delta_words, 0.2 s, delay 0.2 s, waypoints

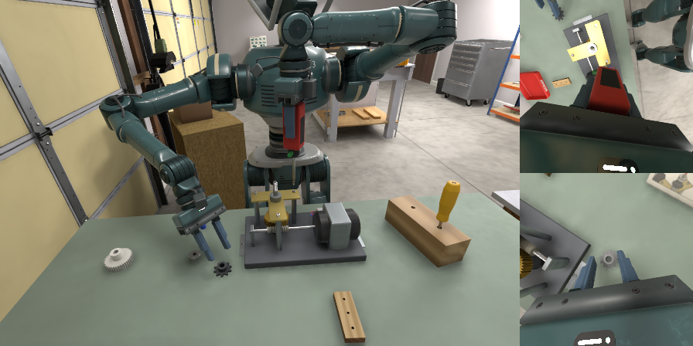R -129 459 456, 37 86 -35, -69 1 -72, 38. L 68 221 594, 0 100 -1, 47 1 88, 42. Base. Camera 526, -3 49 87, 100 6 0

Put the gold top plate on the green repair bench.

R right 0 tipaway 0 L right 2 down 24 away 1 close 10 B500500500
